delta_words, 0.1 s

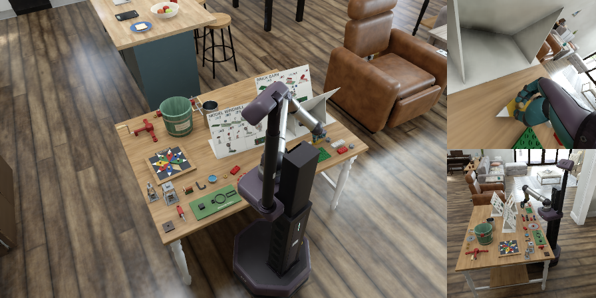R 526 1527 1505, 0 100 0, 55 0 84, 14, tips 15 31 125, 24 60 126, 7 60 126, -10 40 66, -22 39 59. Base. Camera 1556, -4 72 69, 100 5 0

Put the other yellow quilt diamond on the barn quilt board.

R down 4 tipaway 0 close 9t500505500i500494500m500494500r500500500l500500500 B500500500
